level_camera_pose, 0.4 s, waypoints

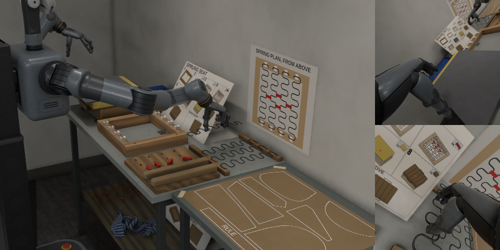R 128 878 2138, 2 100 2, 87 -2 49, 70, tips 16 4 124, 28 90 125, 6 89 125, -13 42 57. L -539 684 2630, 17 98 3, -98 18 -7, 96, tips 17 13 122, 29 -106 123, 6 -107 125, -18 -107 121. Base. Camera 960, 0 38 93, 100 -1 0
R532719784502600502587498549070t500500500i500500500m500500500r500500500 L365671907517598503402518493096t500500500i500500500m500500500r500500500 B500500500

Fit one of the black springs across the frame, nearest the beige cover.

R501718764501600501587498549055t501509501i500495500m500498500r500499500
